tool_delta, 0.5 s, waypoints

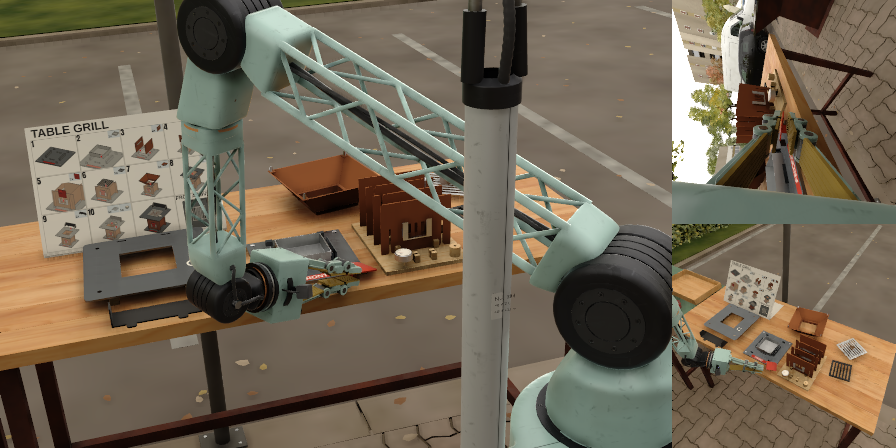R -19 822 1518, 65 31 69, -21 95 -23, 13. Camera 852, -2 42 91, 100 5 0

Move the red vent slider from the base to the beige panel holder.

R498499539501500500500
